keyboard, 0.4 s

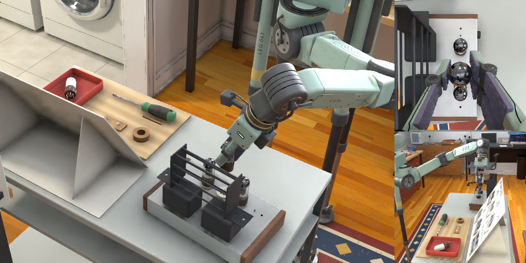R 102 867 941, -34 91 25, 60 0 80, 26. Base. Camera 1037, 3 65 76, 100 -4 0

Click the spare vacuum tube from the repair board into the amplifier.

> f12 x9
